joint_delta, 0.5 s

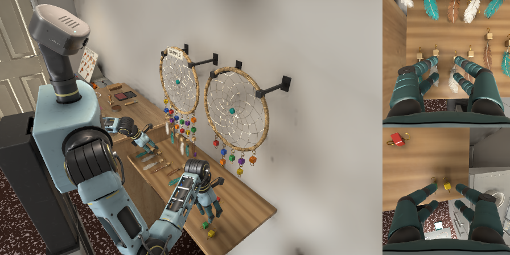R joints 9 32 -30 116 20 -102 120, 415 -224 111, 18 -16 -97, 10 -98 18, 34, tips 18 -25 131, 19 25 131, -19 25 131, -19 -25 131. L joints -38 38 -6 135 3 -65 133, 348 286 98, 53 10 -84, 15 -99 -2, 29, tips 19 23 131, 19 -23 131, -19 -22 131, -19 22 131. Torso joints 867. Base. Camera 100 -715 874, 37 76 -54, 90 -44 -1

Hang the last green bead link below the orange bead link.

R537450466387514438485501i500500500m500500500r500500500 L499500500501500501500501t500500501i500500500m500500500r500500500 B500500500
